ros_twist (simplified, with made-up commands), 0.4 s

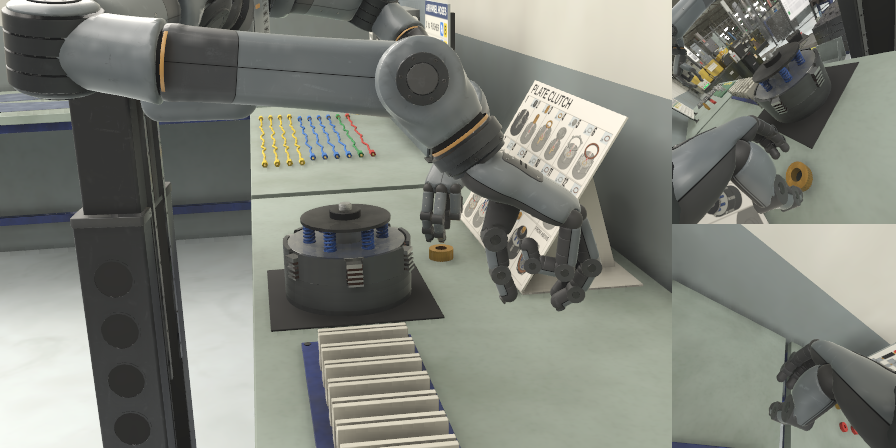R 429 -592 201, -1 1 -100, 98 -18 -1, 29, tips 17 24 124, 26 70 125, 6 70 125, -13 40 67. L 406 65 55, 0 1 -100, 35 93 1, 51, tips 17 -13 123, 27 -81 125, 6 -81 124, -13 -41 67. Base. Camera 273 -1323 493, -3 96 -29, 100 2 -4

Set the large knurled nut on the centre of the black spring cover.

right_twist: {linear: {x: 0.000, y: 0.000, z: 0.000}, angular: {x: 0.00, y: 0.00, z: 0.00}}
right_gripper: {position: 0.029}
right_thumb: {thumb_x: 0.000, thumb_y: 0.000, thumb_z: 0.000}
right_index: {index_x: 0.000, index_y: 0.000, index_z: 0.000}
right_middle: {middle_x: 0.000, middle_y: 0.000, middle_z: 0.000}
right_ring: {ring_x: 0.000, ring_y: 0.000, ring_z: 0.000}
left_twist: {linear: {x: 0.004, y: -0.002, z: -0.048}, angular: {x: -0.02, y: -0.01, z: 0.00}}
left_gripper: {position: 0.052}
left_thumb: {thumb_x: 0.000, thumb_y: 0.000, thumb_z: 0.000}
left_index: {index_x: 0.000, index_y: 0.000, index_z: 0.000}
left_middle: {middle_x: 0.000, middle_y: 0.000, middle_z: 0.000}
left_ring: {ring_x: 0.000, ring_y: 0.000, ring_z: 0.000}
cmd_vel: {linear: {x: 0.000, y: 0.000}, angular: {z: 0.000}}
